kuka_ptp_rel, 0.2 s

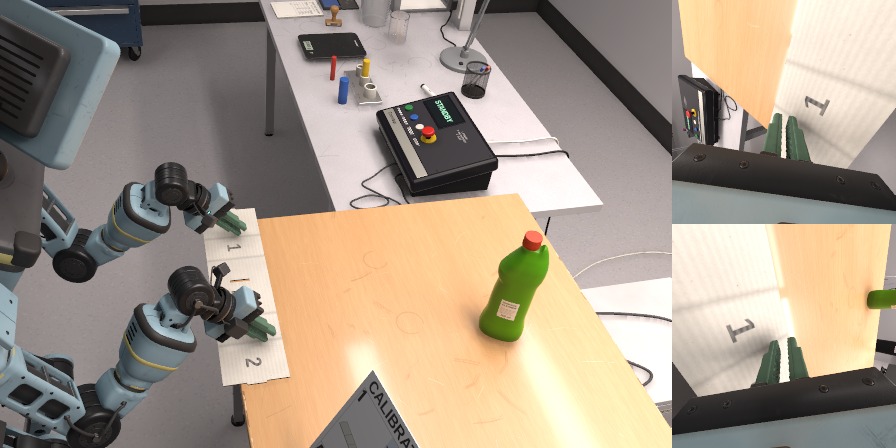R joints 56 2 -18 116 -3 -99 107, 587 -161 30, 68 1 -74, 74 1 68, 12. L joints 52 -11 -12 117 -16 -97 96, 579 151 31, 68 3 -73, -73 -2 -68, 8. Torso joints 351. Base. Camera 415 -1038 1154, 23 70 -67, 97 -24 8

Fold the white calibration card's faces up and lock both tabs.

R: PTP_REL {A1 -2.52, A2 0.69, A3 -3.18, A4 5.64, A5 -6.91, A6 0.19, A7 2.21}
R: GRIP(35.8)
L: PTP_REL {A1 -2.85, A2 0.56, A3 -3.28, A4 4.98, A5 -5.34, A6 1.46, A7 1.63}
L: GRIP(35.9)
